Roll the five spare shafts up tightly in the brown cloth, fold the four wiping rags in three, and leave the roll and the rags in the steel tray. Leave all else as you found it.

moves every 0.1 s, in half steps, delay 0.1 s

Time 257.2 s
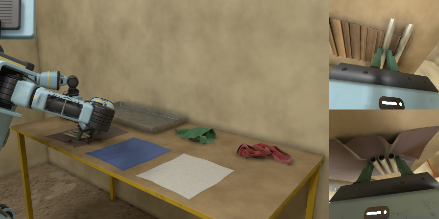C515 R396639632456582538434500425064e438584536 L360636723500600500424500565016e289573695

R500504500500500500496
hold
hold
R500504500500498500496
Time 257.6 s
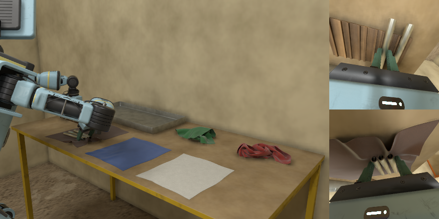C515 R396639632456582538434500425060e438584536 L360636723500600500424500565016e289573695

hold
hold
hold
R500504498500500498496
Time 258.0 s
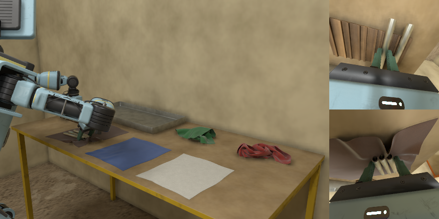C515 R396639632456582537435500424057e438584537 L360636723500600500424500565016e289573695

hold
hold
hold
R500504500500500500496
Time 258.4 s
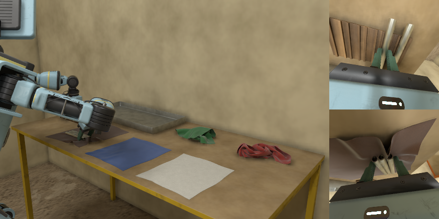C515 R395639632456582538435500424053e438584536 L360636723500600500424500565016e289572695

hold
hold
hold
R502504500500500500497
hold
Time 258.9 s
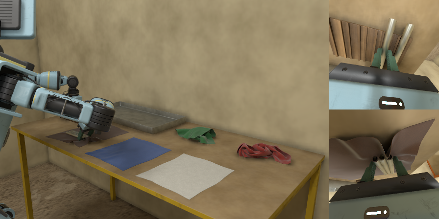C515 R395639632456582538435500424050e438584536 L360636723500600500424500565016e289573694

hold
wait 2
R500504498500500498503
hold
R500504500498500500507
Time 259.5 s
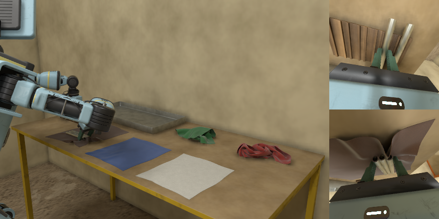C515 R395639632456582538435500424052e438584536 L360636723500600500424500565016e289573695

hold
hold
hold
R500504498500500500507
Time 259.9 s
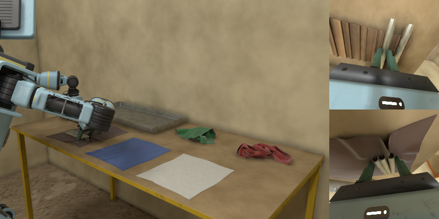C515 R396639632456582537435500424058e438584537 L360636723500600500424500565016e289572694

hold
hold
hold
R500504500500500498507
hold
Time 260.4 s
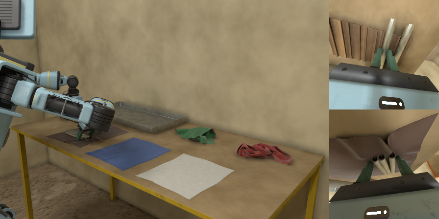C515 R396639632456582537435500424065e438584536 L360636723500600500424500565016e289572695

hold
hold
R500504498500500500507
hold
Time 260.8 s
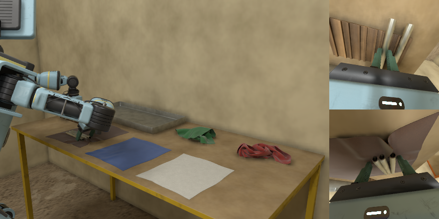C515 R396639632457582538435500424078e438584537 L360636723500600500424500565016e289572695

hold
hold
R500504500500500500507
hold
hold
